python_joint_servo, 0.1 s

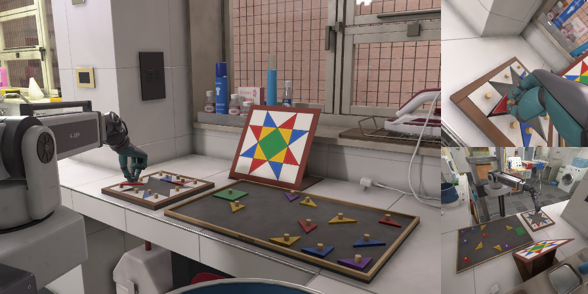R joints -21 85 32 -17 -52 30, 639 191 924, 0 0 -100, 100 -5 0, 6, tips 15 37 122, 24 58 122, 6 57 123, -8 30 71, -18 31 64. Torso joints 666. Base. Camera -388 -659 1307, 87 44 -21, 44 -90 -3
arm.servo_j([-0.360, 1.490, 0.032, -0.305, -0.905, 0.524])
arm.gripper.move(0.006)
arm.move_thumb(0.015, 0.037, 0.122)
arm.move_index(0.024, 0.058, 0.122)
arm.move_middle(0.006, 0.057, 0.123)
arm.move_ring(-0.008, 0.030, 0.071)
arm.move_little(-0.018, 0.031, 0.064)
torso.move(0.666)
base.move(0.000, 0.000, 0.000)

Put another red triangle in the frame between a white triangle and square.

arm.servo_j([-0.360, 1.486, 0.032, -0.309, -0.902, 0.531])
arm.gripper.move(0.000)
arm.move_thumb(0.015, 0.041, 0.120)
arm.move_index(0.023, 0.055, 0.121)
arm.move_middle(0.006, 0.055, 0.122)
arm.move_ring(-0.009, 0.030, 0.070)
arm.move_little(-0.017, 0.031, 0.064)
